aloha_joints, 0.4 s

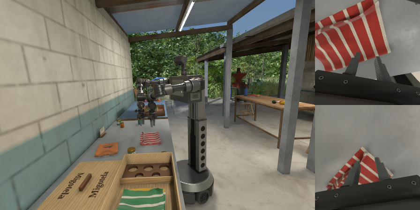R joints 97 9 -128 93 -53 5 47, 514 -117 109, 0 0 -100, -80 -60 1, 37. L joints 87 -3 -110 95 -70 -5 135, 436 -8 110, 1 0 -100, -80 -60 -1, 37. Torso joints 820. Base. Camera 978 1342 602, -40 -90 -19, -91 42 -5
[1.521, -0.052, -1.922, 1.658, -1.230, -0.089, 2.353, 0.34, 1.691, 0.155, -2.231, 1.631, -0.927, 0.087, 0.818, 0.34, 0.820, 0.000, 0.000, 0.000]

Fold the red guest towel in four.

[1.512, -0.071, -1.903, 1.673, -1.252, -0.093, 2.451, 0.34, 1.701, 0.162, -2.238, 1.651, -0.921, 0.085, 0.766, 0.34, 0.820, 0.000, 0.000, 0.000]
